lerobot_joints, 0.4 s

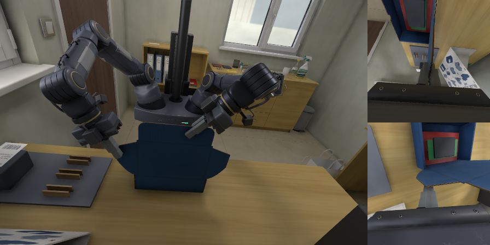R joints 12 48 21 58 -8 76 3, 610 -169 189, -1 46 -89, -2 89 46, 0. L joints 20 62 76 60 -43 81 -53, 590 36 274, -1 -64 -76, 100 1 -2, 2. Torso joints 484. Base. Camera 999 -25 560, -85 8 -53, 2 99 12
{"right_j1.pos": 12.2, "right_j2.pos": 48.4, "right_j3.pos": 20.9, "right_j4.pos": 58.1, "right_j5.pos": -8.1, "right_j6.pos": 75.6, "right_j7.pos": 3.0, "right_grip.pos": 0, "left_j1.pos": 20.3, "left_j2.pos": 62.1, "left_j3.pos": 75.8, "left_j4.pos": 60.3, "left_j5.pos": -42.7, "left_j6.pos": 80.7, "left_j7.pos": -52.8, "left_grip.pos": 2, "t1.pos": 484.4, "forward.pos": 0.0, "left.pos": 0.0, "turn_left.pos": 0.0}

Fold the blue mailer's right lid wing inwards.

{"right_j1.pos": 14.4, "right_j2.pos": 41.2, "right_j3.pos": 21.1, "right_j4.pos": 71.2, "right_j5.pos": -7.8, "right_j6.pos": 64.5, "right_j7.pos": 3.9, "right_grip.pos": 0, "left_j1.pos": 20.3, "left_j2.pos": 62.0, "left_j3.pos": 75.8, "left_j4.pos": 60.4, "left_j5.pos": -42.6, "left_j6.pos": 80.8, "left_j7.pos": -52.7, "left_grip.pos": 1, "t1.pos": 484.4, "forward.pos": 0.0, "left.pos": 0.0, "turn_left.pos": 0.0}
